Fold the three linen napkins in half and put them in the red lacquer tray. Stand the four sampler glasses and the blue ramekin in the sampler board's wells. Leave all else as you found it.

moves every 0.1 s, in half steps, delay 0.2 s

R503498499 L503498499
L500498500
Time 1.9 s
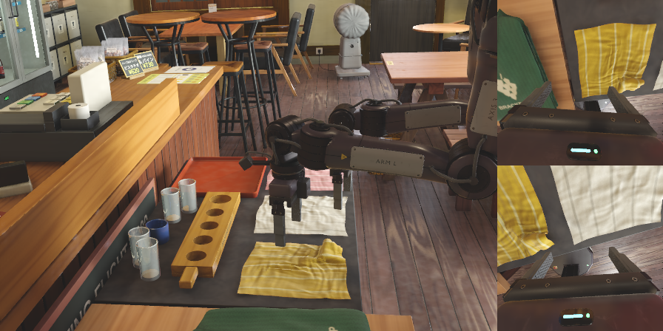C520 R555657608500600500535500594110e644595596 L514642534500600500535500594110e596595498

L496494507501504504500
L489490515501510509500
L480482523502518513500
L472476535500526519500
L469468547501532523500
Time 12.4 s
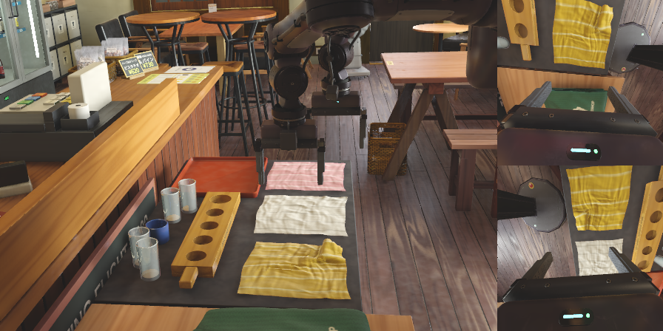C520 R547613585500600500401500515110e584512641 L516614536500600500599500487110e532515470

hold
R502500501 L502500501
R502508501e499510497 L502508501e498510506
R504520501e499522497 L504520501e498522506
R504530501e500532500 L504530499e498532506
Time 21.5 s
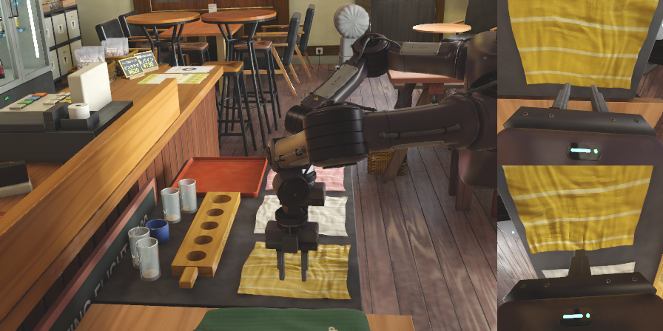C520 R527671591500600500402500519000e578568633 L516671536500600500598500481038e531568472

R496534501 L503534499499496502500
R497532501500498500500 L502532501500496500500
R499526502 L502524501
R502518501 L503518499
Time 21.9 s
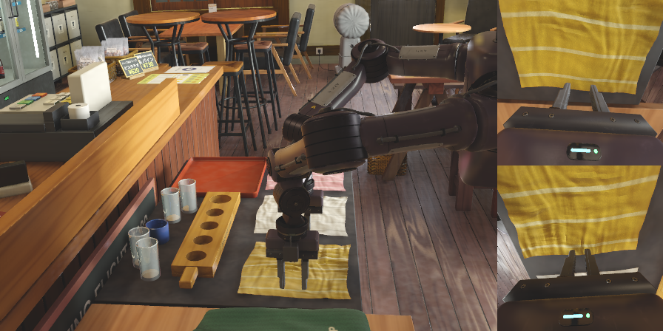C520 R526677591500600500402500518025e577571631 L516677536500600500599500483038e531571473

R504514501 L502514501
R504512501 L504512501
R502508501 L504508501
hold
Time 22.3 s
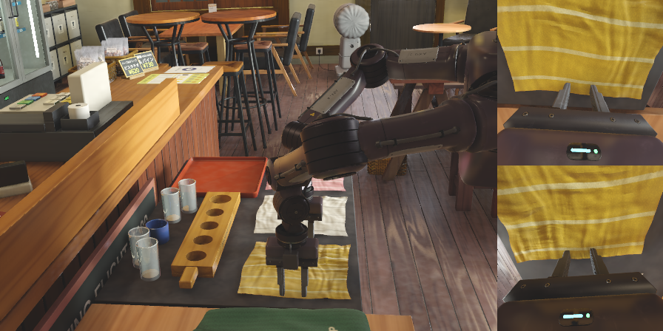C520 R525681591500600500402500517038e577574630 L516681536500600500599500483038e531573474

hold
R502508501500500500490 L502508501500500500490
R502508501499500502490 L502506501500500500490
R502508501499500502490 L502508501500500500490
hold
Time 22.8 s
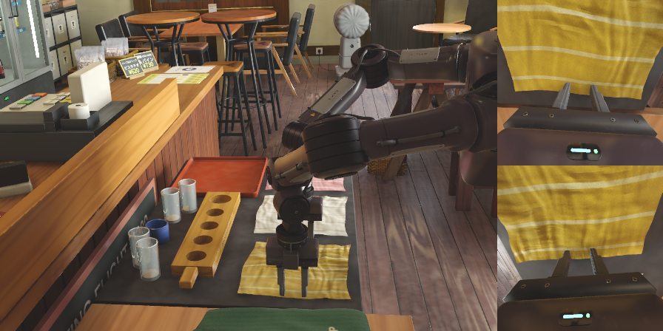C520 R525681591500600500402500517038e576574630 L516681536500600500599500483038e531574475

R502508501500500500490 L503508499500500500490
R502508501500500500490 L503508499500500500490
R502508501500500500490 L503508499500500500490
R502508501499500502490
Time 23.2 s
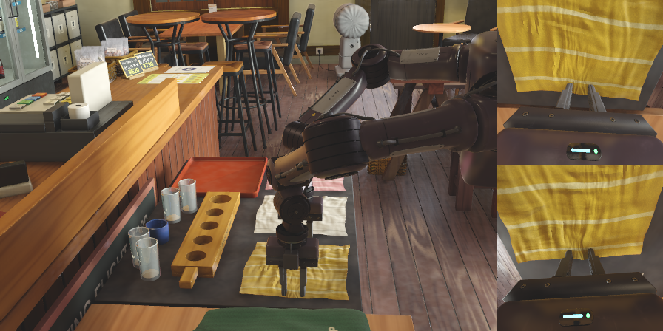C520 R526681591500600500402500517030e576574630 L516681536500600500599500483029e531574475

R502508501500500500490 L503508499500500500490
R502508501500500500490 L503508499500500500490
R501506503500500500493 L501506498500500500493
R501504503500500500494 L501504498500500500493
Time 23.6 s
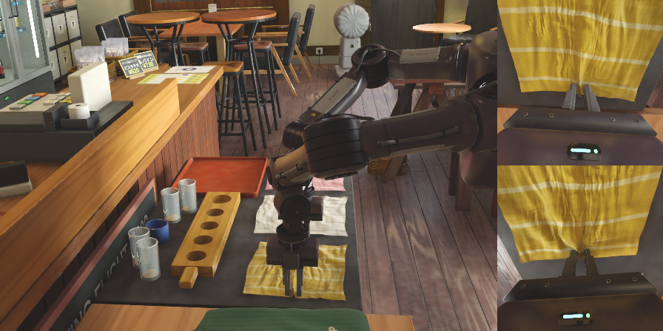C520 R526681591500600500401500517013e576574630 L516681536500600500599500483013e531574475

hold
R504504501500500500495
hold
hold
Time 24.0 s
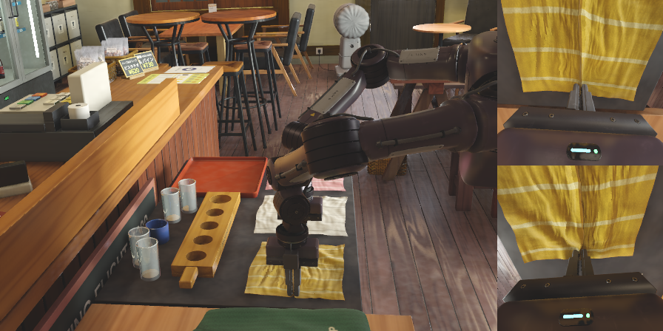C520 R525681591500600500401500517004e576574630 L516681536500600500599500483004e531574475

hold
hold
hold
R504484501e500488500 L503484499
R504460501499500502500e502472507 L501462498e497478495
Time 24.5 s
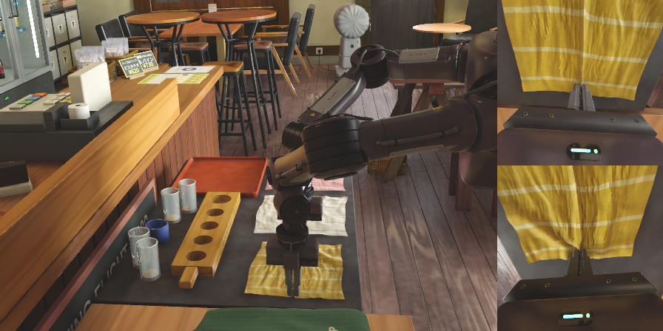C520 R525681591500600500401500517002e577574630 L516681536500600500599500483004e531574475

R497434503501500509500 L496436501501500509495e502464486
R492418504503500516500 L491418503503500518500
R486408504505500525500 L484408503505500525500
R480406504505500531500 L478406504505500531500
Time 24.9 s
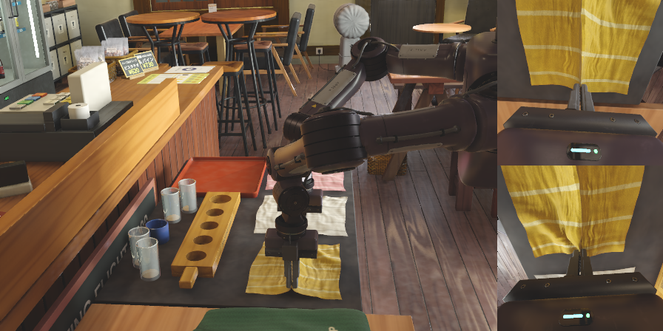C520 R525674592497600500401497517002e578568632 L515674536497600500599503483003e531569472

R474402504504500533500 L473402506504500533500e511452485
R471404506505500531500 L473404506503500530500
R477424505503500524500 L476422503503500524500
R484446503503500516500e513470506 L484448503503500518500
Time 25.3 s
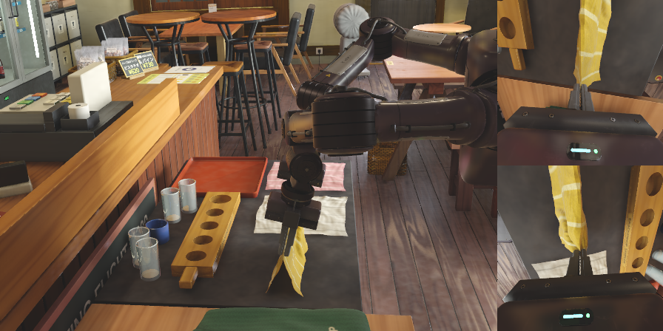C520 R520653592475597504405475516002e583557640 L510653537476597504596525484002e534559466

R493474502501500509500 L491474501
R498492499
hold
hold
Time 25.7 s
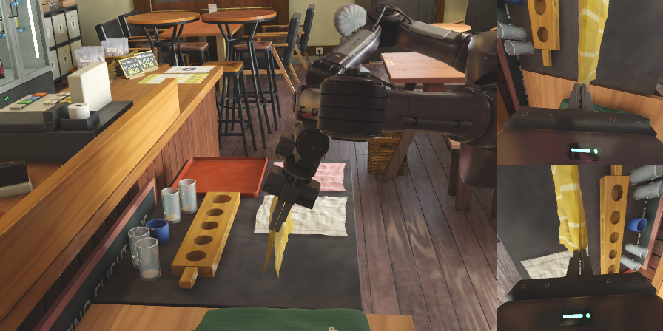C520 R516640593463593506409462516002e587550642 L506640538463593506591537484002e536554464

L504500501
hold
hold
hold
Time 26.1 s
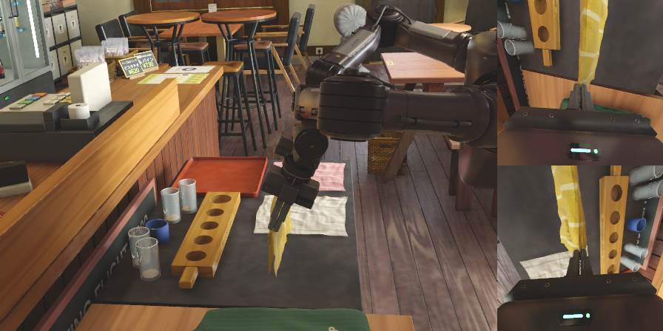C520 R516640593463593506409462516002e587550642 L506641538463593506592537485002e536554464

hold
hold
hold
hold
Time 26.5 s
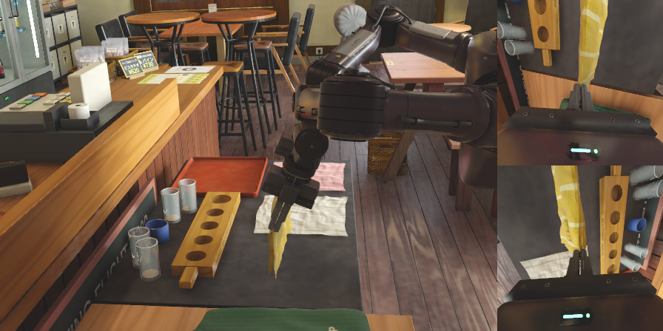C520 R516640593463593506409462516002e587550642 L506641538463593506592537484002e536554464

hold
hold
hold
hold
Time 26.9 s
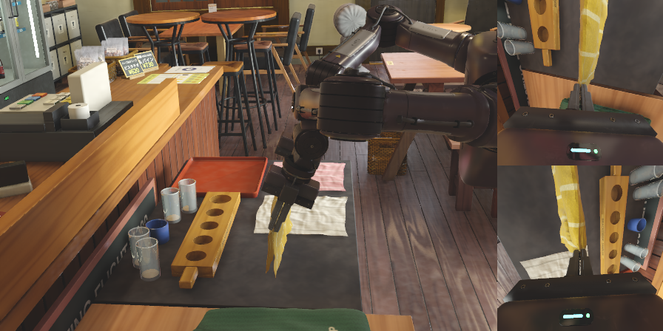C520 R516641593463593506409462516002e587551642 L506641538463593506592537484002e536554464

hold
B500499500
B502494501
B504487503
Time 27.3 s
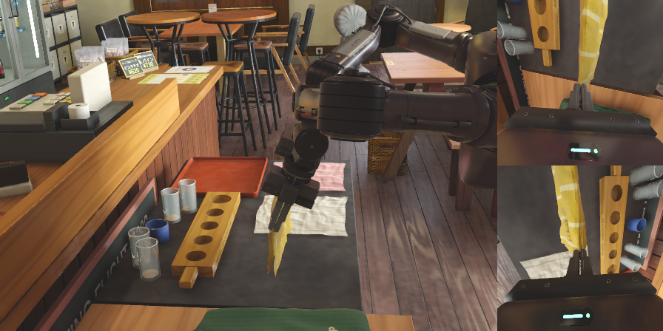C520 R516641593463593506409462516002e587551642 L506641538463593506592537484002e536554464

B505479504
B507471505
B509464506
B511459508
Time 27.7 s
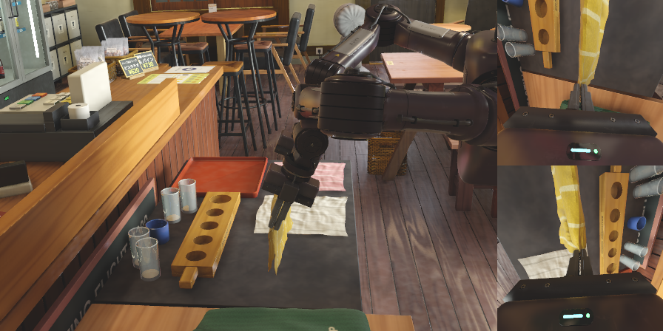C520 R516640597463593506409462515002e587551647 L506641541463593506592537485002e537554468

B512454509
B514448510
B515444511
B516440512
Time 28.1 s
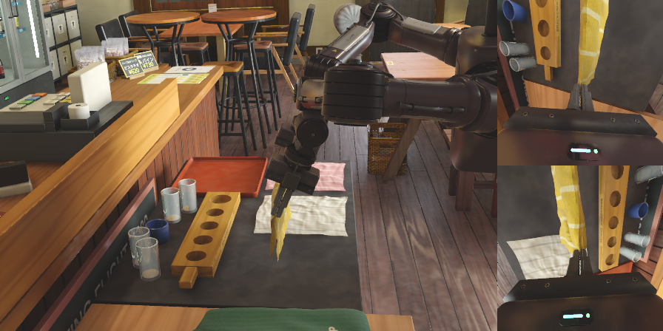C520 R516641613463593505408462513002e586551664 L508641557463593505592537487002e540554484

B517437512
B518434512
B518433513
L502498501 B518433513
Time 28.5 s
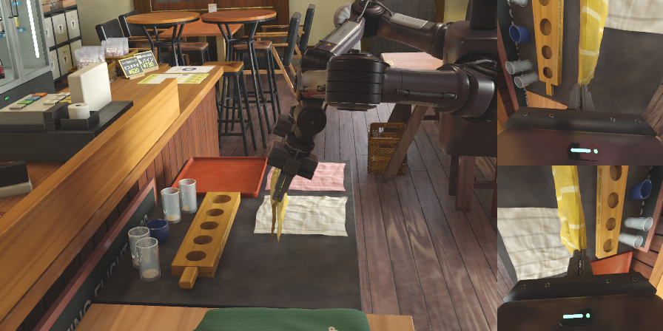C520 R516641635462593504408462510002e584551689 L510641580463593504592537491002e544554508

B517433513
B517433513
B517435513
B517438512
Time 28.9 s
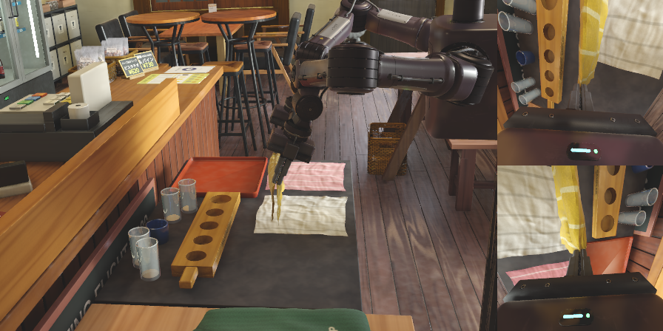C520 R515641662462593502408462506002e580551717 L511641606463593502593537494002e548554535

B516441511
B515445510
B513450510
B512456509
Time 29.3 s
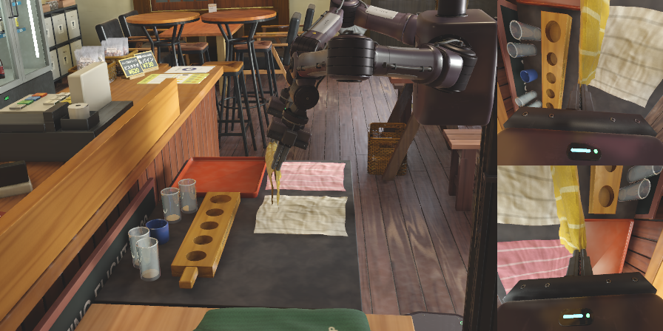C520 R513641686462593501407462503002e576551744 L511641630463593501593537498002e551554560

B510461508
B509467506
B507474505
B505481504
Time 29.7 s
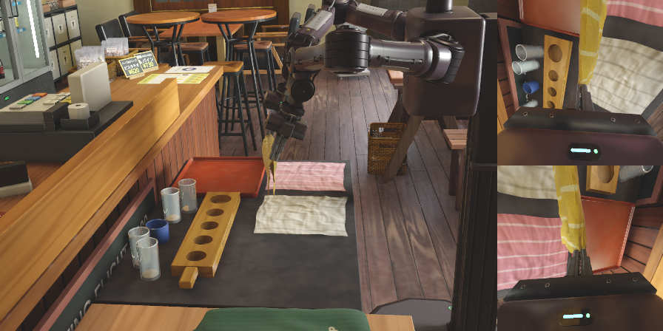C520 R511641703462593499407462500002e573550763 L511641647463593500593537500002e552554579

B502488502
hold
hold
hold
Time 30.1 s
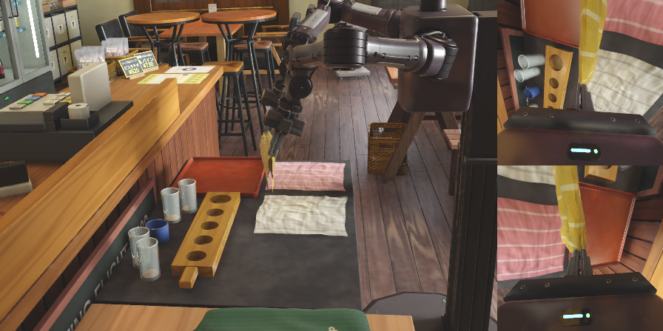C520 R510641711462593499407462499002e571550771 L510641655463593499593537501002e553554587

hold
hold
hold
hold
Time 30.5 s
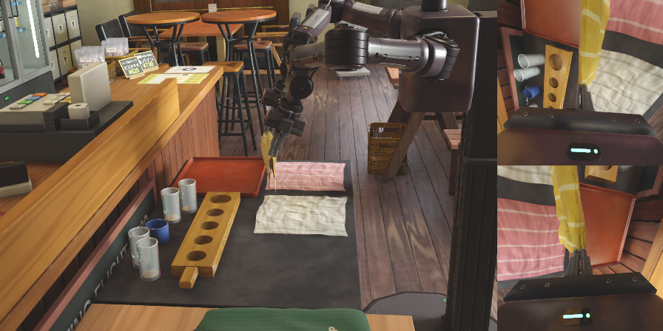C520 R510640710462593499407462499002e571550771 L511641654463593500593537501002e553554587

hold
hold
hold
hold
